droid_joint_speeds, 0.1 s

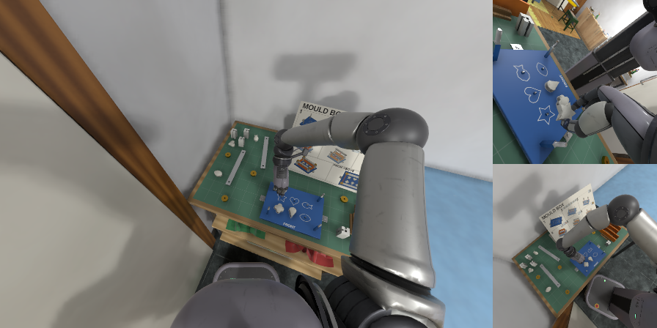R joints 115 20 27 88 -26 -74 -151, 410 -132 856, 0 0 -100, -100 10 0, 8, tips 13 24 104, 13 53 105, 6 38 53, -8 36 47. Torso joints 767. Base. Head 0 54. Camera 124 -2 1429, 58 0 -81, 0 -100 0

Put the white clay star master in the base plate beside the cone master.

[-0.14, -0.03, -0.01, -0.08, -0.03, 0.08, -0.03, 1.00, 0.000, 0.000, 0.000, 0.000, 0.000, 0.000, 0.000, 0.000, 0.000, 0.000, 0.000, 0.000, 0.001, 0.000, 0.000, 0.00, 0.00, 0.00]
